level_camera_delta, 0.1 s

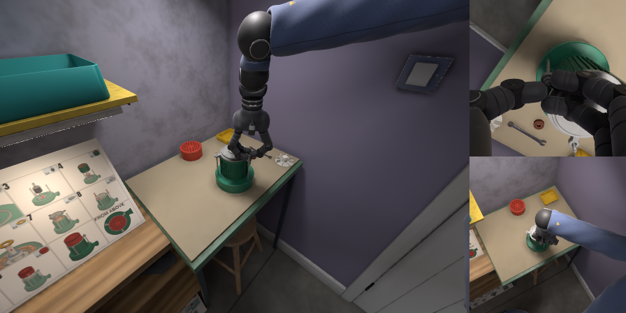R 50 375 509, 0 100 0, -99 0 12, 0, tips 0 -12 159, 15 12 161, -15 3 158. Base. Head -8 36. Camera 537, 0 59 80, 100 0 0

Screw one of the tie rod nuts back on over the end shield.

R504500499500547500500t500507496i500490495m500500500 B500500500 E500500
